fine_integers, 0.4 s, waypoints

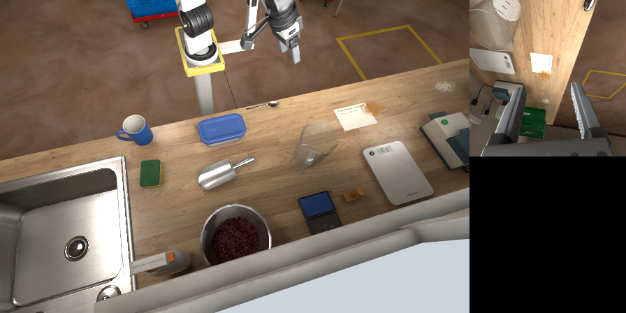R 425 199 336, 12 37 -92, -97 -17 -19, 50. Camera 867 -86 768, -39 13 -91, 27 96 2
42478,19915,33609,-21430,17451,2078,5001

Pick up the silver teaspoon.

41375,20719,28322,-15633,23283,6105,4401
